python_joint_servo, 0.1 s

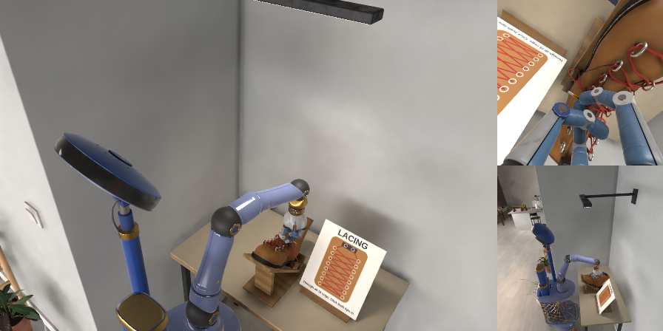R joints -1 15 -13 87 3 79 -102, 492 -74 1028, -2 -1 -100, 0 100 -1, 13, tips 0 28 100, 9 2 135, -6 2 135. Torso joints 432. Base. Camera -517 -618 2174, 65 50 -57, 62 -79 2
arm.servo_j([-0.015, 0.256, -0.223, 1.526, 0.048, 1.384, -1.778])
arm.gripper.move(0.013)
arm.move_thumb(0.000, 0.028, 0.100)
arm.move_index(0.009, 0.002, 0.135)
arm.move_middle(-0.006, 0.002, 0.135)
torso.move(0.432)
base.move(0.000, 0.000, 0.000)

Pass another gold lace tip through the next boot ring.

arm.servo_j([-0.061, 0.240, -0.199, 1.555, 0.045, 1.363, -1.710])
arm.gripper.move(0.000)
arm.move_index(0.004, 0.002, 0.132)
arm.move_middle(-0.001, 0.001, 0.132)
